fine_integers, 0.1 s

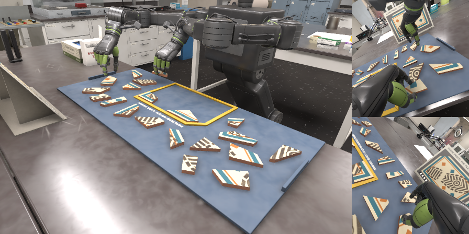R 562 -215 84, 0 1 -100, 87 49 1, 31, tips 15 15 125, 14 79 125, 6 44 74, -10 40 66, -21 38 59. L 354 -161 56, 6 -22 -97, -98 -17 -2, 12, tips 15 -28 124, 15 -66 125, 7 -44 66, -10 -41 59, -21 -41 53. Base. Camera 951 663 399, -56 -66 -49, -77 63 2
56171,-21539,8395,-15877,-27102,-126,3133,1485,1496,12472,1448,7893,12546,604,4364,7403,-951,3993,6572,-2121,3850,5923,35404,-16073,5635,22966,-19310,2791,1226,1509,-2780,12420,1481,-6620,12518,661,-4392,6599,-1004,-4145,5880,-2131,-4079,5322,0,0,0

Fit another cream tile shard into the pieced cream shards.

56203,-21484,8358,-15879,-27102,-103,3142,1503,1506,12473,1445,7897,12547,605,4374,7351,-956,3992,6561,-2078,3854,5850,36725,-13312,6535,20453,-21576,2191,0,1576,-3340,12291,1570,-6080,12395,653,-4391,6568,-1062,-4221,5912,-2079,-4017,5346,8,4,0
